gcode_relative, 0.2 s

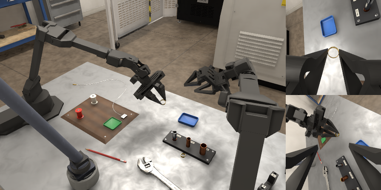R 450 -103 185, -29 76 -59, 71 -23 -66, 66. L 413 16 87, 31 -44 -85, -93 4 -36, 23. Camera -173 -497 679, 55 59 -58, 71 -71 -5

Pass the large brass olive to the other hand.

T1 G91 G1 X0.0 Y0.0 Z0.0 A0.0 B0.0 C0.0 S65.9
T2 G91 G1 X-5.3 Y-3.1 Z6.4 A4.9 B-5.0 C-4.5 S18.8
